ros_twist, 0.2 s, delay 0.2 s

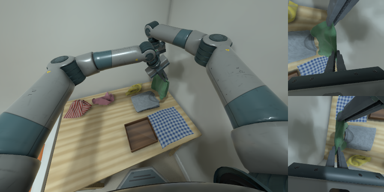R 761 -186 268, -5 -22 -97, -26 95 -20, 8. L 646 -212 266, 24 -53 -81, 18 -80 58, 7. Base. Camera 137 -10 662, 68 -8 -73, -11 -99 0

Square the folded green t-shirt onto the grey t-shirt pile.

right_twist: {linear: {x: 0.001, y: -0.001, z: -0.002}, angular: {x: 0.00, y: 0.00, z: 0.00}}
right_gripper: {position: 0.006}
left_twist: {linear: {x: 0.000, y: 0.002, z: 0.000}, angular: {x: 0.00, y: 0.00, z: 0.00}}
left_gripper: {position: 0.005}
cmd_vel: {linear: {x: 0.000, y: 0.000}, angular: {z: 0.00}}
